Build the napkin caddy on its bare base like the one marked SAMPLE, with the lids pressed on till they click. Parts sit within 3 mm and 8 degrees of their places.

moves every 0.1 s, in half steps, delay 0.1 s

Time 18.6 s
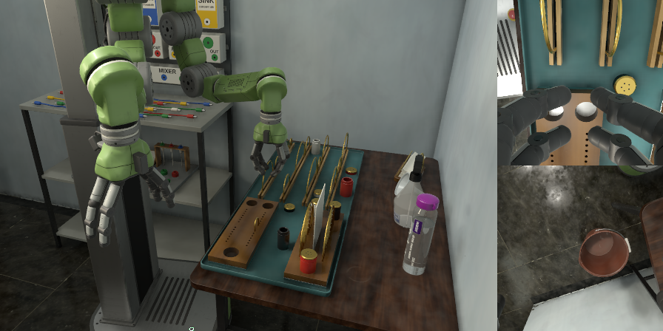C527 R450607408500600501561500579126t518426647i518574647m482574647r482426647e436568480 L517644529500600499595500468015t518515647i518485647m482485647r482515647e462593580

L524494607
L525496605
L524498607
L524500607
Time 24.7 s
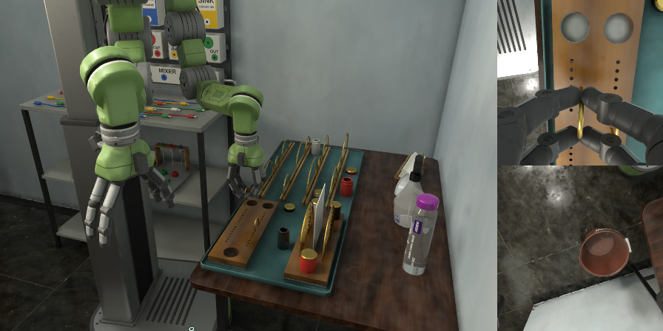C527 R450607408500600500561500579126t518426647i518574647m482574647r482426647e436568480 L499650498500600501595501468000t518508646i518494647m482493646r482507646e462591567

L482544455
L490534478
hold
L498502501
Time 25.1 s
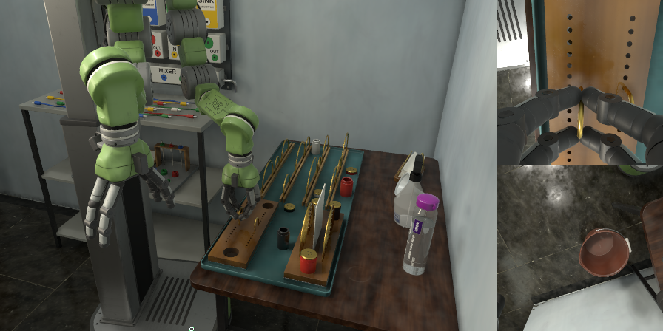C527 R450608408500600500561500579126t518426647i518574647m482574647r482426647e436568480 L496659490500600501595501468000t518508646i518494647m482493646r482507646e464588559

hold
hold
L489498503
L479498506
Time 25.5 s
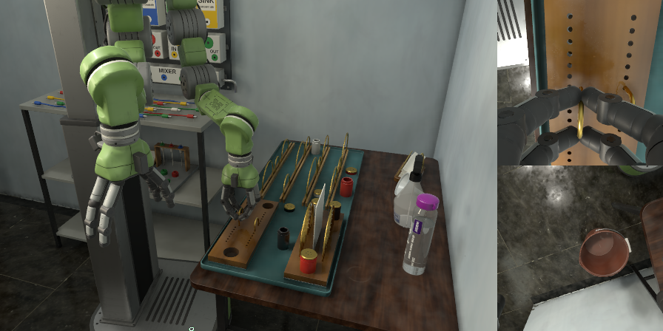C527 R450607408500600500561500579126t518426647i518574647m482574647r482426647e436568480 L496659490500600500595500468000t518508646i518494647m482493646r482507646e464588560

L484500506
L493500504
L498500501
L499502502
